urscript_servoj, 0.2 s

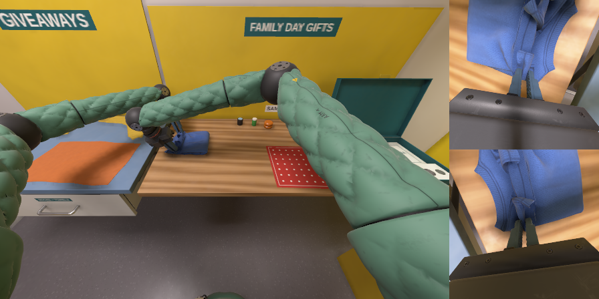R joints 100 -4 -106 89 85 -94 92, 700 249 35, 27 -34 -90, -4 -94 34, 9. L joints 88 45 -92 83 114 -86 -143, 847 250 36, -27 -34 -90, -5 94 -34, 12. Torso joints 533. Base. Head 0 40. Camera 149 5 501, 76 0 -65, 0 -100 0
servoj([1.7436, -0.0773, -1.8509, 1.5519, 1.4781, -1.6441, 1.6076]) # right
rq_move(234) # right
servoj([1.5382, 0.7820, -1.6117, 1.4528, 1.9960, -1.5083, -2.4997]) # left
rq_move(228) # left
set_torso([0.533])
set_base([0.000, 0.000, 0.0000])
set_head([-0.0016, 0.6991])

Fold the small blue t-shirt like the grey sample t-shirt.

servoj([1.7457, -0.0767, -1.8487, 1.5522, 1.4804, -1.6468, 1.6065]) # right
rq_move(198) # right
servoj([1.5397, 0.7823, -1.6099, 1.4534, 1.9970, -1.5105, -2.4983]) # left
rq_move(198) # left
set_base([0.000, 0.000, 0.0002])
